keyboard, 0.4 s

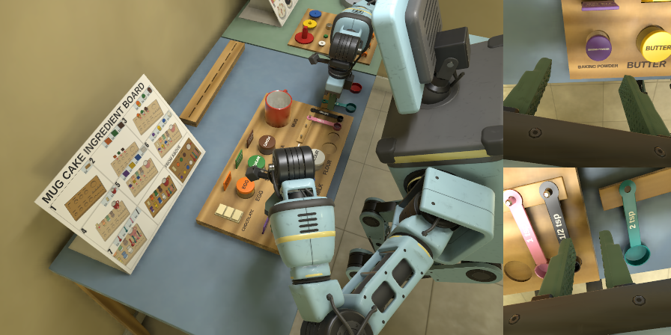R 247 873 877, 0 100 0, 36 0 93, 26. L 72 795 425, 0 100 0, 61 0 79, 70. Base. Camera 941, -1 81 58, 100 1 0

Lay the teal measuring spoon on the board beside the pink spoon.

R> d28 f16 w39 q3
